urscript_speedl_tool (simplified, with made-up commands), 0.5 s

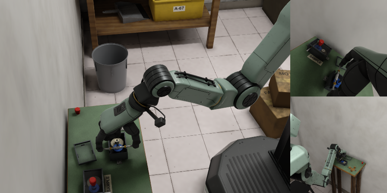R -83 873 689, 0 100 0, -99 0 -14, 59, tips 19 3 149, 19 110 150, 8 53 78, -13 50 69. Base. Camera 932, 0 69 72, 100 0 0

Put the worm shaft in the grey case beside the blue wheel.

speedl(in_tool([0.001, -0.001, 0.047, 0.00, 0.00, -0.01]), a=5)
rq_move(157)
set_thumb([0.000, 0.000, 0.000])
set_index([0.000, 0.000, 0.000])
set_middle([0.000, 0.000, 0.000])
set_ring([0.000, 0.000, 0.000])
set_base([0.000, 0.000, 0.000])
